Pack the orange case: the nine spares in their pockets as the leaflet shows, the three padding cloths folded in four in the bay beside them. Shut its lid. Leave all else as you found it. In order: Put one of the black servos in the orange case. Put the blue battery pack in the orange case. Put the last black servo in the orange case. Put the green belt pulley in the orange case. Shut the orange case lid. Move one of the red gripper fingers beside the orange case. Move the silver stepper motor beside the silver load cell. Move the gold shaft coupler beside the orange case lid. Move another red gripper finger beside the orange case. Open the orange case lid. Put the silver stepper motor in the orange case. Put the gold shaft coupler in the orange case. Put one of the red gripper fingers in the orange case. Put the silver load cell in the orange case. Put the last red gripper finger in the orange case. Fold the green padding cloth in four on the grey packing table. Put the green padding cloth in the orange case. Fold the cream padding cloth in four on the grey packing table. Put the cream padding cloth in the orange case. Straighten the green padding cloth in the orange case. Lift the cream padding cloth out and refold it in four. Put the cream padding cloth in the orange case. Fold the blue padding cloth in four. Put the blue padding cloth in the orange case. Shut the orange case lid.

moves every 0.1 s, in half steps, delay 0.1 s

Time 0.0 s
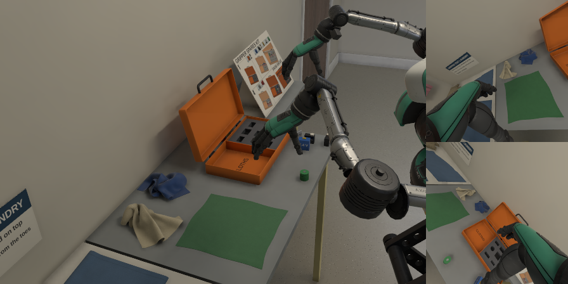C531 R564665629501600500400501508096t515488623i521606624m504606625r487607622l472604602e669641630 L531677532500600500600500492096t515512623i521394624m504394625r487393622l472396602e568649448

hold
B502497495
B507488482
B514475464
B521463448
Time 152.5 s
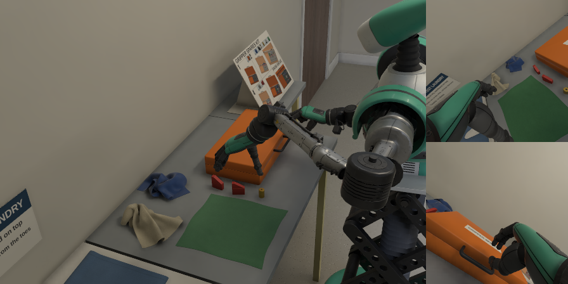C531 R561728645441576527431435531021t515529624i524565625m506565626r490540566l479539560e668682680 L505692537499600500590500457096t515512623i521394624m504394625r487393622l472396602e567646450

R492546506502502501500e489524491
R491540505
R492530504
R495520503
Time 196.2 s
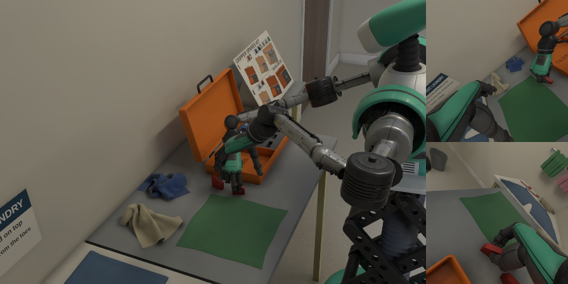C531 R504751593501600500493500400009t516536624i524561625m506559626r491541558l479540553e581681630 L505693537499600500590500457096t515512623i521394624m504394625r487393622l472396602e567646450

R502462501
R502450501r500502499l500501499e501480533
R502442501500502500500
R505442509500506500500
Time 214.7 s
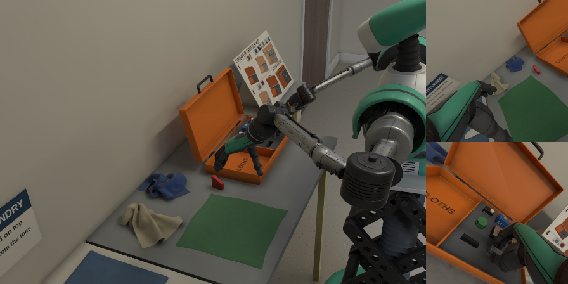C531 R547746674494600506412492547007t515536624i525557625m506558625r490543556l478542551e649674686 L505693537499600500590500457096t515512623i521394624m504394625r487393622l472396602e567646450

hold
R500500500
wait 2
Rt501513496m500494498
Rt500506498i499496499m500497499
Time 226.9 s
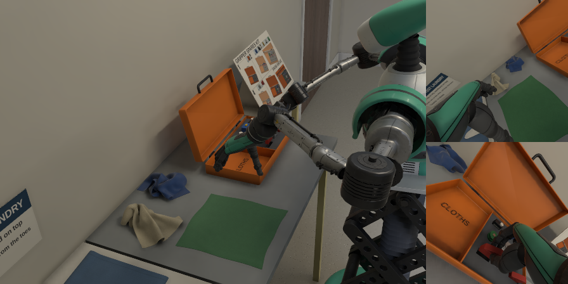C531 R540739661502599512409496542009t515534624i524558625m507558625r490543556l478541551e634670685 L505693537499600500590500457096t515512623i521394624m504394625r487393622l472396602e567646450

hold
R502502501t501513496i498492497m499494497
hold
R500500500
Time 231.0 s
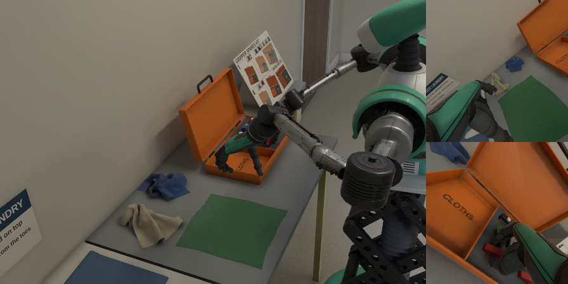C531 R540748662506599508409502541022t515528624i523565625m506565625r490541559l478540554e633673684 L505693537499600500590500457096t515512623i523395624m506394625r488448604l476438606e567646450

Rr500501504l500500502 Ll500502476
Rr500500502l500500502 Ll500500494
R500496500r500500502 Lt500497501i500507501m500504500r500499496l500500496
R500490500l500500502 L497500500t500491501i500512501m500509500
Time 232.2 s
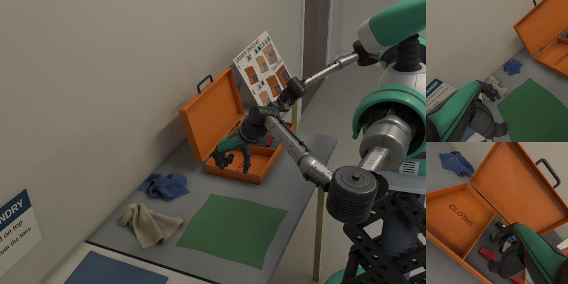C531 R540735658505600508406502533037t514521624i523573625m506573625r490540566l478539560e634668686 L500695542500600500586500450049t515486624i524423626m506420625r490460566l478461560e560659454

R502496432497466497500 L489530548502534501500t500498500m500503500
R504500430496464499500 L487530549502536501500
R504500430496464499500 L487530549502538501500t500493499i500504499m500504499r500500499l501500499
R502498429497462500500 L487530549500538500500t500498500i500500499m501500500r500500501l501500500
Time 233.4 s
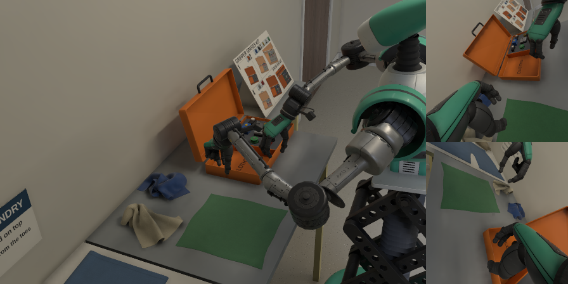C531 R541733616502600505408504460038t514520624i523573625m506573625r490540566l478539560e622670682 L493714571500600500528500404038t515480624i524427625m507427625r490460566l479461560e544685481

R504498430497464497500e459496481 L489530551502536501500
R504498430497464500500e460498479 L487530549502536501500
R504500430497464500500 L487530549502536501500
R502498429496464499500 L487532549500536500500
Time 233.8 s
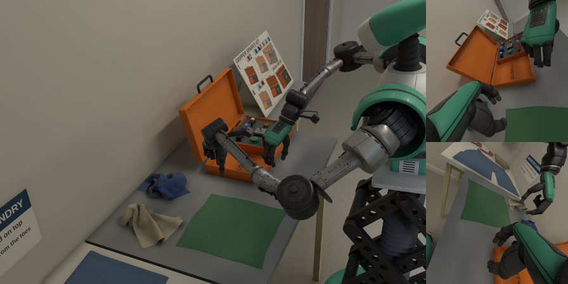C531 R541733602501600504421503438038t514520624i523573625m506573625r490540566l478539560e614669678 L490721581500600500503500400038t515480624i524427625m507427625r490460566l479461560e540687494

R501498430496464499500 L487532549499536502500
R502498432497462500500 L487532549500536503500
R504498433497464500500 L489528548502536501500
R503498437497468500500 L490526544502532501500
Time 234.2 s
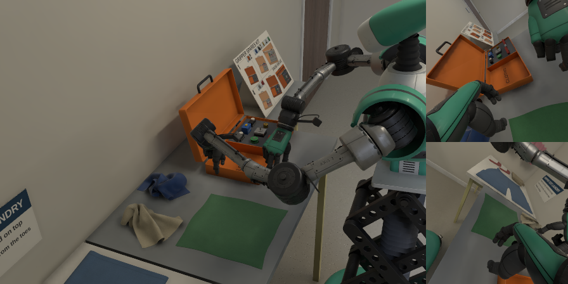C531 R541732587501600502440502420038t514520624i523573625m506573625r490540566l478539560e605671672 L488727591500600500478500403038t515480624i524427625m507427625r490460566l479461560e536687510

R501498449497474500500 L490520536500526500500
R501498464498482499500 L494516526499518502500
R501498477498488499500 L497508516500512503500
hold
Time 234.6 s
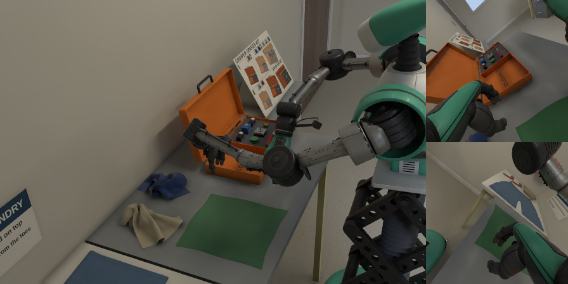C531 R541732577501600500456501410038t514520624i523573625m506573625r490540566l478539560e598672666 L486732599501600500460500409038t515480624i524427625m507427625r490460566l479461560e535683524

L500500500
hold
hold
hold
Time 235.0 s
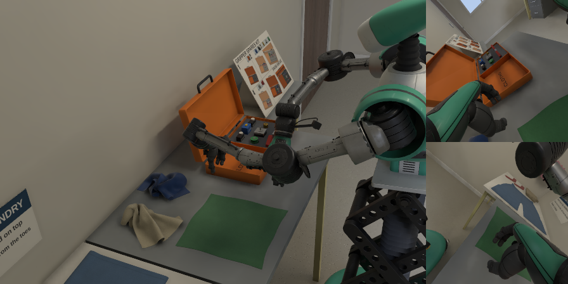C531 R541732575501600500458500409038t514520624i523573625m506573625r490540566l478539560e597672665 L486733600500600500457500410038t515480624i524427625m507427625r490460566l479461560e535683526

B500504500
B499513500
B498526499
B498538499
L498498490501500498500 B497547499
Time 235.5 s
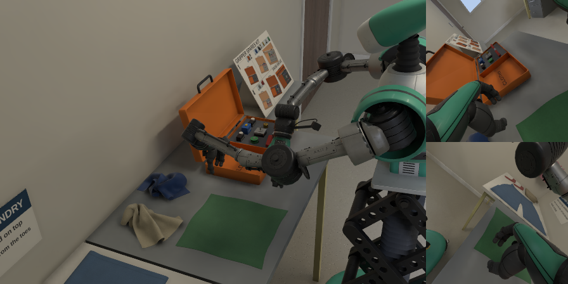C531 R540732572501600499458500409038t514520624i523573625m506573625r490540566l478539560e596672661 L485733597499600499457499410038t515480624i524427625m507427625r490460566l479461560e533683521

B497552499
L498500499 B496553499
B497552499
B497547499
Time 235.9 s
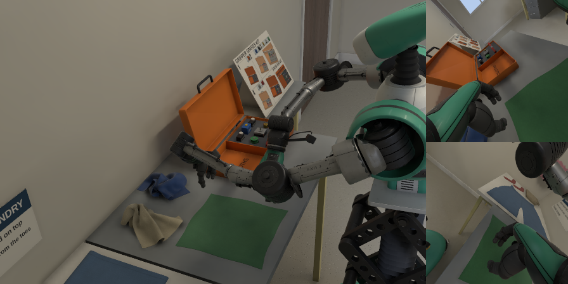C531 R532732552501600500458501409038t514520624i523573625m506573625r490540566l478539560e589672642 L477733577500600500457500410038t515480624i524427625m507427625r490460566l479461560e526683503

B498539499
B498528500
B499516500
hold
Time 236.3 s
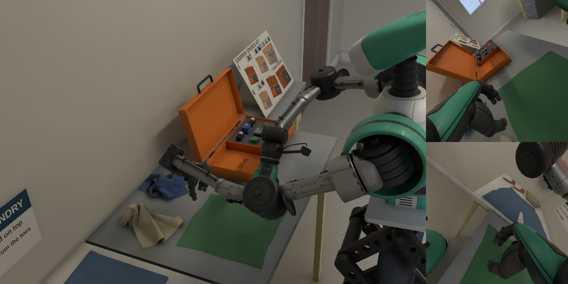C531 R526732537502600500458501409038t514520624i523573625m506573625r490540566l478539560e583672627 L471733562500600500457500410038t515480624i524427625m507427625r490460566l479461560e520683488

hold
hold
hold
hold
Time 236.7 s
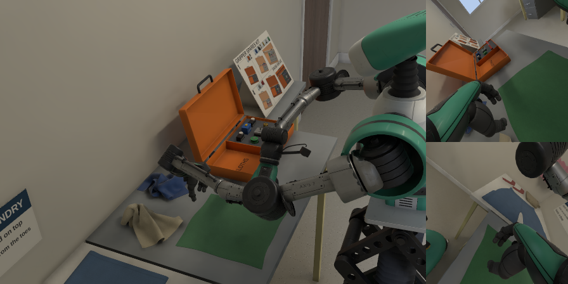C531 R526732537501600500458500409038t514520624i523573625m506573625r490540566l478539560e583672626 L471733562500600500457500410038t515480624i524427625m507427625r490460566l479461560e519683487

R500502497e503510500 L500502497
R500512500e510550498 L502514501e506528508
R500530503e516596493 L500532503e509558515
R500546503e519620490 L502548501e509578515
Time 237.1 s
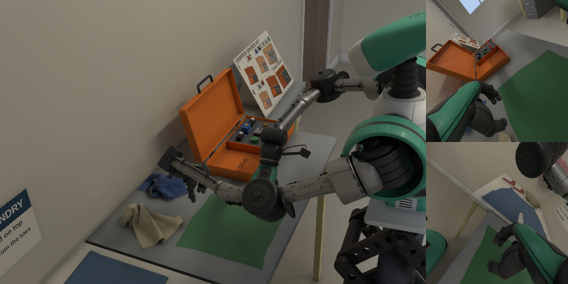C531 R526733536501600500458500409038t514520624i523573625m506573625r490540566l478539560e583675626 L470733561500600500457500410038t515480624i524427625m507427625r490460566l479461560e520684487

R499546502e516616487 L498546499e505576509
R497534500e511598486 L498532499e504566508
Re510572485 Le504542508
L500498500
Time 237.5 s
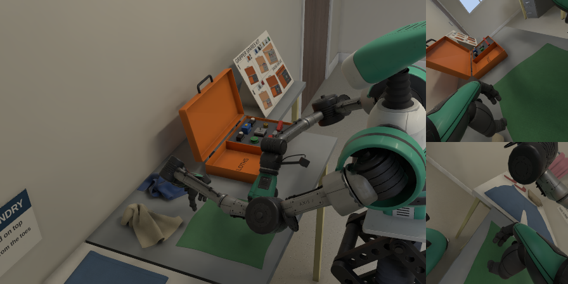C531 R526742536502600500458500409038t514520624i523573625m506573625r490540566l478539560e587698623 L470743561500600500457500410038t515480624i524427625m507427625r490460566l479461560e521699490

hold
hold
hold
hold
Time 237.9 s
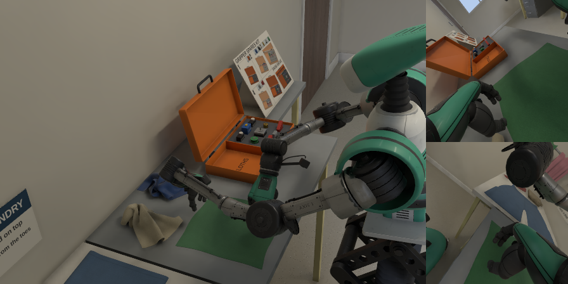C531 R526742536501600500458500409038t514520624i523573625m506573625r490540566l478539560e587702622 L470742561500600500457500410038t515480624i524427625m507427625r490460566l479461560e521701490

E506501
E527505
E558511
E589516
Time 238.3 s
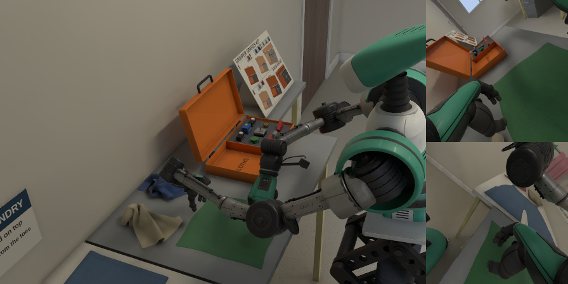C531 R526742536502600500458500409038t514520624i523573625m506573625r490540566l478539560e587702622 L470743561500600500457500410038t515480624i524427625m507427625r490460566l479461560e521701490

E605519
E601518
E575514
hold
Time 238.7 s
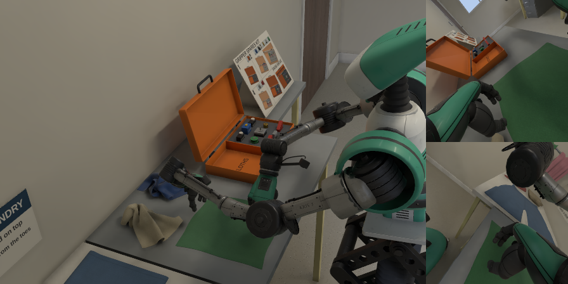C531 R526742536502600500458500409038t514520624i523573625m506573625r490540566l478539560e587702622 L470743561500600500457500410038t515480624i524427625m507427625r490460566l479461560e521701490

hold
hold
hold
hold
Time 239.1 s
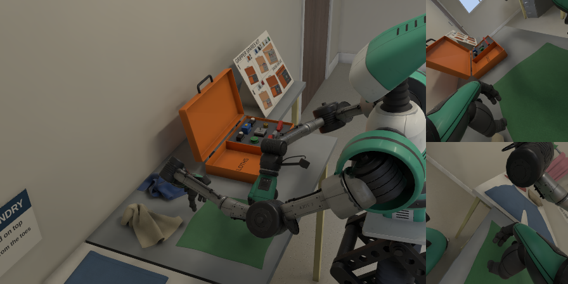C531 R526742536502600500458500409038t514520624i523573625m506573625r490540566l478539560e587702622 L470743561500600500457500410038t515480624i524427625m507427625r490460566l479461560e521701490

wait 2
R500506500 L500506500
R500514500 L500514500
R501528502 L497526499500498500500
R501538502500498500500 L497536497
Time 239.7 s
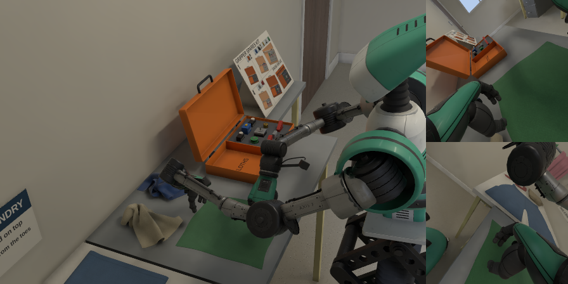C531 R526744536502600500458501409038t514520624i523573625m506573625r490540566l478539560e588703622 L470745561500600500457500410038t515480624i524427625m507427625r490460566l479461560e521701491

R501544502 L495542498500496500500
R500542500501496502500 L496540499
R500532500 L497532499501498502500
R500522500 L499520498501498502500
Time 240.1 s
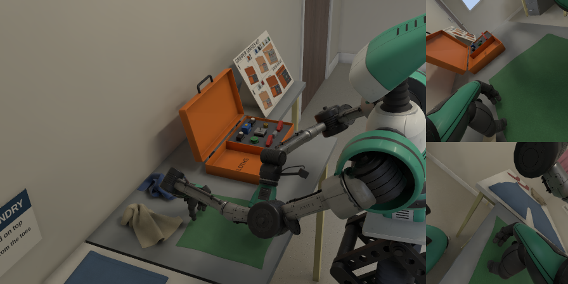C531 R526752537501600500460501408038t514520624i523573625m506573625r490540566l478539560e589706621 L469753561500600500459500409038t515480624i524427625m507427625r490460566l479461560e522703491

R500510500 L500510500
hold
hold
hold
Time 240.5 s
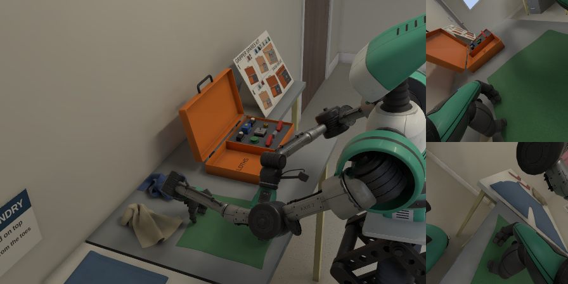C531 R526755537501600500460501408038t514520624i523573625m506573625r490540566l478539560e590707621 L469755561500600500459500409038t515480624i524427625m507427625r490460566l479461560e523703491

hold
R500502500 L499502498
R500504500 L499504498
R500504500 L500504500
R502504499 L501504502
R502506499 L502506499
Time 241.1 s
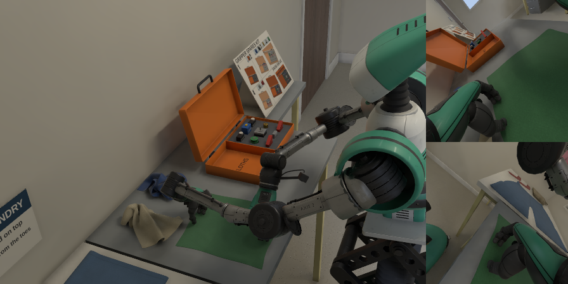C531 R526755537501600500460500408038t514520624i523573625m506573625r490540566l478539560e590707621 L469755561500600500459500409038t515480624i524427625m507427625r490460566l479461560e523703492

R500506500t501502500i500498500m500498500 L502506499t500498500i500502500m500502500
R498506501t501506500 Lt500492499i500503499m499503499r500500499l500500499
Rt501514498i500494499m500495499r500501498l501500498 Lt501485497i499507499m499506498r500500497l500500497
R501506502t502520495i499491498m500492497r500500497 L499506498t502481495i499509498m499508497
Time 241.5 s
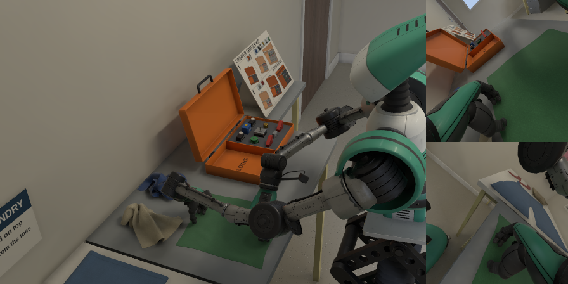C531 R526756537501600500460500408036t515521624i523572625m506572625r490540566l478539560e590707620 L469755561499600500459500409035t515478624i524428625m507428625r490460566l479461560e523703492

Rt502520494i499490498m500491497l501500497 L499506498t502483495i499509498m500508498r500500497
Rt501512497r500500497l501500497 Lt501488497i499508499m500507499r500500497l501499497
Rt500502500i500497500m500498500r500500497 Lt500496500i500503500m500503500
R500504500t499495503m500500502r500500497l500500498 L499504498t499503502m500501501r500500497
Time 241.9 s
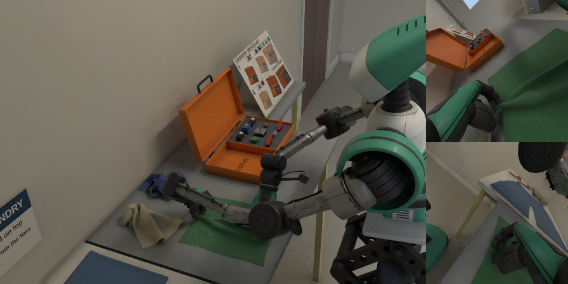C531 R526756537501600500460500408006t517542619i522562623m506563622r490540563l479539557e590707621 L469756561500600500459500409006t517458619i523438623m506437622r490460563l479461556e523704492

Rt499493503i501501501m500501502r500500497l500500498 Lt499506503i501499501r500500497l500500498
Rt499493502l500500498 Lt499507503m500499502l500500498
R501506502t499494502i501502501 L500506500t499505502i501498501
Rt499493502i501503501m500501501r500501501l500500501 Lt499506501i500497501m500498501r500500501l500500501
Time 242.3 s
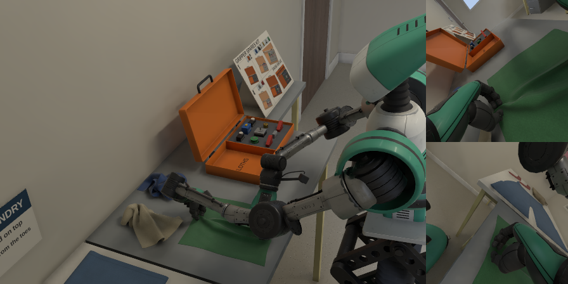C531 R526756537501600500460500408008t516539621i523561624m506563624r491540559l479539554e590707620 L469756561500600500460500409008t516462622i523440623m506438623r491460559l479460553e523703492

R501506502t499491502i500504501m500503501r500500504 Lt499508502i500495502m500496502r500500502
Rt499489502i500505501m500503501r500499504l500500504 L499506498t499510502i501494502m500495502r499499505l500501505
Rt500489502m500503501 Lt500509502i501494502m501495502
Rt500491502i501505502m500503501r500500502l500500503 Lt500508501i501494501m501495501r500500504
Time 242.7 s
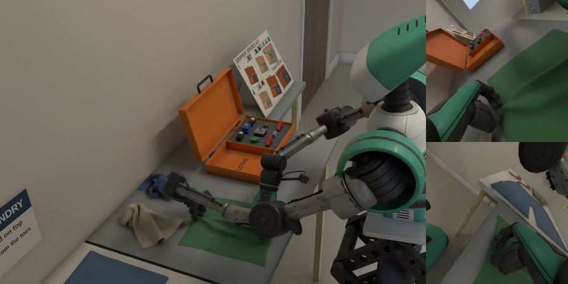C531 R526756537501600500460500408015t515534623i523563624m506564624r491540562l479539555e590707620 L469756561499600500459500409016t515468623i523437625m506437625r490460561l479460555e523703492

R498504501t500491502i501506502m500504501 Lt500506501r500500502l500500502
Rt500491502i501506502r500500502l500500502 L499508498t500505501i500495501m500496501r500500502
R500506500t500497502i501502501m500500501r499501502 L499506498t500502501i500498501m500499501
Rt500506499i500498499m500497499 Lt501493499i500503499m500503499
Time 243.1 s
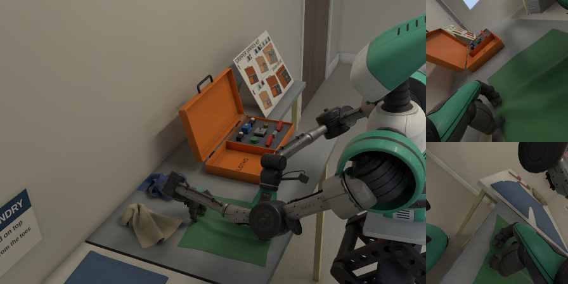C531 R526756537501600500460500408025t515527624i523566625m506568625r491539564l479539558e590707620 L469755561499600500459500409025t515473624i524433625m507433625r490460565l478461559e523703492

R501506502t501515497i499493499m500493498r500501498l500500498 Lt502485496i499507498m499507497r500500497l501499498
Rt502520494i499490497m500491496r500500497l501500497 Lt502480494i499510497m499510496
Rt502518494m500492497r500500497 Lt502483494i499509498m499508497l501499497
Rt502515494i499492497m500492497r500500497l501501497 Lt502482493i499509497m500509497r500500497l500500498
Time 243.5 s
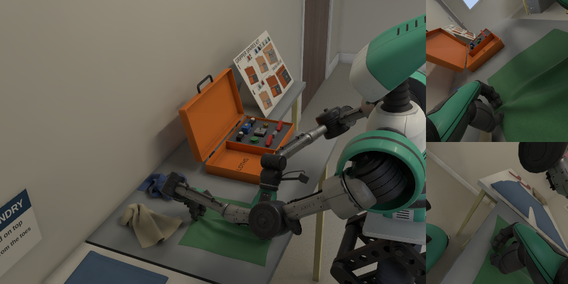C531 R526756537501600500460500408008t516538622i523560624m506562623r490540564l479539558e590707620 L469756561499600500459500409007t516461621i523439624m506439623r490460564l479460557e523703492

Rt501508497i499495499m500496499r500500497 L501504497t501489495i499507498l500500498
Rt500505499i499496500m500497500l500500498 Lt501492497i499506498m500504499r500500497l500500498
R500504500t500503500i500497500m500498501r500500497l500500498 Lt500496499i500504499m500502500r500500497l500499498
Rt500500501i500498500m500499501l500500498 L500506500t500500501i500503500m500501501l500499498
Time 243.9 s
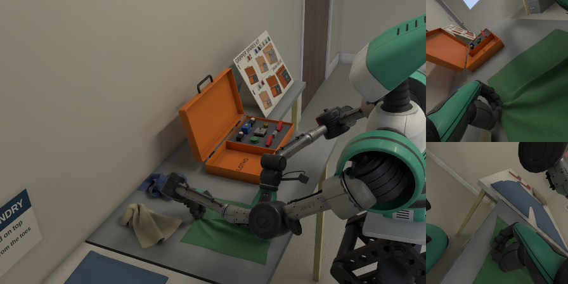C531 R526756537501600500460500408000t516543621i523558624m506558623r490540560l479540555e590707621 L469756561499600500460500409000t517455620i523442623m506444622r490460561l479460555e523703492

Rt500499501r500501497l500501498 Lt499503502i500501501m500499502r500499497l500499498
Rt499497501i500499500 Lt499504502i500500501l500499498
Ri500500501m500500501r500501500 Lt499504502
Rt499496502i501501501m500501501r500500502l500500501 Lt499504502m500498501r500500502l501501501
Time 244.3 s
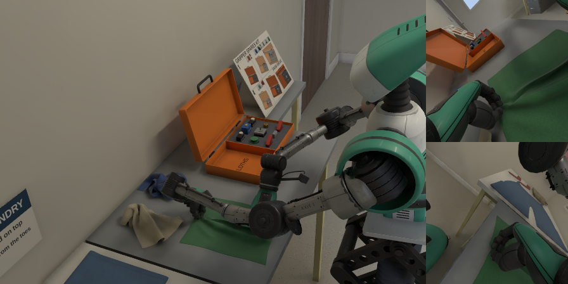C531 R526756537501600500460500408001t516541622i523557624m506558624r490541557l478541552e590707620 L469756561500600500460500409000t516458622i523443624m506443624r490459557l478459552e523703492

R501506502t499495502i501502501r500499509l500498507 Lt499506503i501498502r500501509l501503508
Rt500500501i500501500m500499500r500499507 L499506498t500502501i501497501m500499501
Rt501506498i500498499m500496499r500500503l501499503 Lt500496499i500501500m500503500r500500504l500501504
Rr500500497l501501497 Lt501492497i500502499m500505498r500500497l500499498
